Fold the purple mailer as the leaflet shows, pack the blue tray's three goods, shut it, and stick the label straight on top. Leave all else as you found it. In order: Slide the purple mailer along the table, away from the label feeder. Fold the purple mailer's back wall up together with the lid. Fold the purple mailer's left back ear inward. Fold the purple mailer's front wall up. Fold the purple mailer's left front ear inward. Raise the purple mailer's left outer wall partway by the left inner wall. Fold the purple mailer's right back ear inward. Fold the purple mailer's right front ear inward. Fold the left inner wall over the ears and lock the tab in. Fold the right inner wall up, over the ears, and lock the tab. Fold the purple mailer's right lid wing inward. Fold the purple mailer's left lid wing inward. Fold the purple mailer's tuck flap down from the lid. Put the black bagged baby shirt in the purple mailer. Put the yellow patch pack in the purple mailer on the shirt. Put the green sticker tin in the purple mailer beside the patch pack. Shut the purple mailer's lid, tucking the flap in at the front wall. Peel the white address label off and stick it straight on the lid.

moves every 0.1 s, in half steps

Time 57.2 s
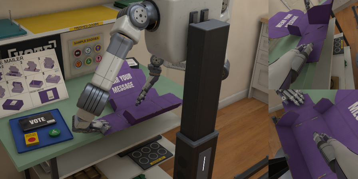C528 R528716627541579454417553516030t555604574i527643597m503655600r482645598l460622586e608667625 L456743577505599516467517407030t555396574i527357597m505345600r482356598l460380588e465641498

R513526498500502500500 Lm496513514r500503503
R507538498
R508540497 Li499503503m496514514
R514536494 L496508496m496512512r501503503
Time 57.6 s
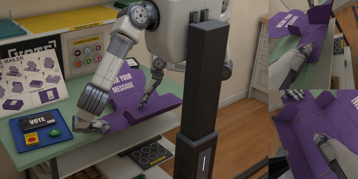C528 R531722626540579454417553517030t555604574i527643597m504654601r482645598l460622586e610666624 L456743577505599516467517407030t555396574i526357598m505345601r482356598l460380588e466641498

R518534492m500499501 L501492501
R519534491 L503476503m496512512r501502502
Rm497496505 L500462503i500499499m497512511r500499499
R508522494m496496505r497496505 L513466482499496501500i501497497m499507506r500497497
